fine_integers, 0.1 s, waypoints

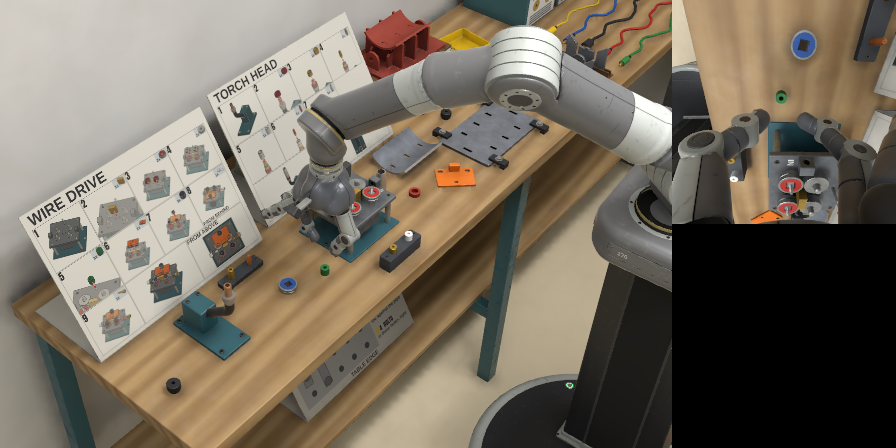R 338 -539 951, -1 -3 -100, -5 -100 3, 31, tips 0 -28 176, 30 123 158, 0 26 178, -30 125 157. Base. Camera 1394 294 2221, -59 -45 -68, -61 79 0
33816,-53947,95052,31066,-725,-97,3065,0,-2838,17604,3034,12344,15819,0,2556,17798,-3034,12481,15693,0,0,0

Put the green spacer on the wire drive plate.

33913,-53874,93137,31026,-855,-44,3099,0,-2818,17613,3034,12591,15641,0,2607,17813,-3034,12480,15713,-28,-1,1
